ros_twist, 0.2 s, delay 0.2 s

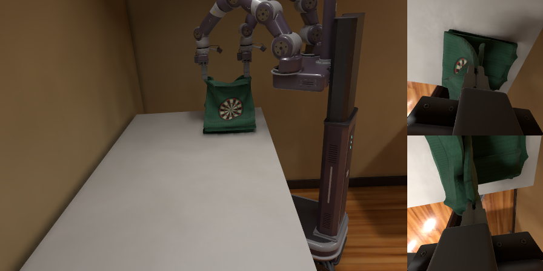R 326 43 280, 0 0 -100, 50 -87 0, 4. L 518 153 283, 0 0 -100, 50 -86 0, 5. Base. Camera -403 1501 657, 53 -75 -40, -83 -55 -8

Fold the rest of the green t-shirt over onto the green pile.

right_twist: {linear: {x: 0.005, y: -0.012, z: -0.051}, angular: {x: 0.00, y: 0.00, z: 0.00}}
right_gripper: {position: 0.002}
left_twist: {linear: {x: 0.005, y: -0.012, z: -0.052}, angular: {x: 0.00, y: 0.00, z: 0.00}}
left_gripper: {position: 0.005}
cmd_vel: {linear: {x: 0.000, y: 0.000}, angular: {z: 0.00}}
